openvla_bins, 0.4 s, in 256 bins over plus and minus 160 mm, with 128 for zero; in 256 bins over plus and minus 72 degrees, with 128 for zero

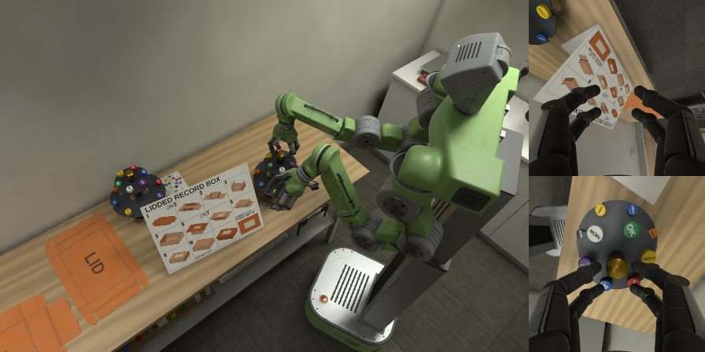R 76 -98 1468, -3 61 79, -87 -40 27, 40, tips 18 -28 146, 18 28 147, -18 27 146, -18 -27 146. L 33 78 1226, -59 53 61, 8 79 -61, 46, tips 19 31 147, 18 -31 146, -18 -31 147, -18 31 146. Base. Camera 1324, 4 -61 -79

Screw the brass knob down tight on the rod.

116 128 127 131 73 57 81 128 128 128 128 128 128 128 128 128 128 128 128 128 128 128 128 128 128 93 128 128 128 128 128 128 128 128 128 128 128 128 128 128 128
